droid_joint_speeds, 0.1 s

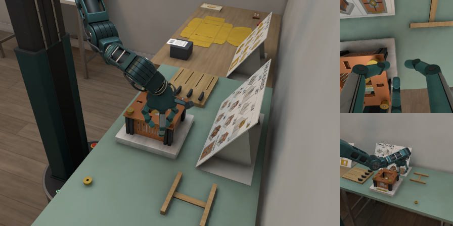R joints 38 40 59 41 -99 93, 526 -259 144, 0 0 -100, -57 -82 -1, 40, tips 0 -25 151, 26 15 153, -25 15 152. Torso joints 811. Base. Camera 759 -936 768, -23 75 -62, 94 33 5

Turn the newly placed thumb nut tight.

[-0.07, -0.35, 0.60, 0.08, -0.24, 0.15, 0.72, 0.000, 0.000, 0.000, 0.000, 0.000, 0.000, 0.000, 0.000, 0.000, 0.000, 0.000, 0.000, -0.01]
